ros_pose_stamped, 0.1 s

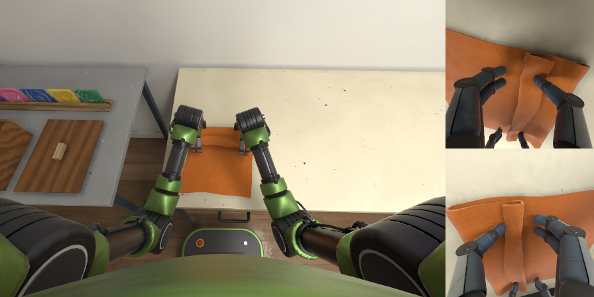R 499 -86 831, -16 1 -99, -99 7 16, 44, tips 0 -31 146, 12 30 146, -12 31 147. L 511 105 831, -15 0 -99, 99 -1 -15, 44, tips 0 31 145, 12 -30 146, -12 -30 147. Base. Head 0 63. Camera 96 0 1603, 45 0 -89, 0 -100 0
right_pose: {position: {x: 0.4994, y: -0.0865, z: 0.8310}, orientation: {x: 0.678, y: -0.731, z: -0.058, w: 0.053}}
right_gripper: {position: 0.0445}
right_thumb: {thumb_x: 0.0000, thumb_y: -0.0311, thumb_z: 0.1456}
right_index: {index_x: 0.0115, index_y: 0.0303, index_z: 0.1464}
right_middle: {middle_x: -0.0115, middle_y: 0.0305, middle_z: 0.1467}
left_pose: {position: {x: 0.5112, y: 0.1049, z: 0.8314}, orientation: {x: -0.708, y: -0.702, z: 0.055, w: 0.053}}
left_gripper: {position: 0.0444}
left_thumb: {thumb_x: 0.0000, thumb_y: 0.0315, thumb_z: 0.1454}
left_index: {index_x: 0.0115, index_y: -0.0299, index_z: 0.1464}
left_middle: {middle_x: -0.0115, middle_y: -0.0302, middle_z: 0.1467}
base: {forward: 0.0000, left: 0.0000, turn_left: 0.000}
head: {pan: 0.001, tilt: 1.100}

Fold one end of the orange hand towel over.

right_pose: {position: {x: 0.4852, y: -0.0855, z: 0.8304}, orientation: {x: 0.678, y: -0.731, z: -0.059, w: 0.054}}
right_gripper: {position: 0.0444}
right_thumb: {thumb_x: 0.0000, thumb_y: -0.0308, thumb_z: 0.1456}
right_index: {index_x: 0.0115, index_y: 0.0304, index_z: 0.1464}
right_middle: {middle_x: -0.0115, middle_y: 0.0311, middle_z: 0.1462}
left_pose: {position: {x: 0.4970, y: 0.1049, z: 0.8308}, orientation: {x: -0.707, y: -0.702, z: 0.056, w: 0.055}}
left_gripper: {position: 0.0431}
left_thumb: {thumb_x: 0.0000, thumb_y: 0.0312, thumb_z: 0.1451}
left_index: {index_x: 0.0115, index_y: -0.0296, index_z: 0.1464}
left_middle: {middle_x: -0.0115, middle_y: -0.0306, middle_z: 0.1469}
base: {forward: 0.0000, left: 0.0002, turn_left: 0.000}
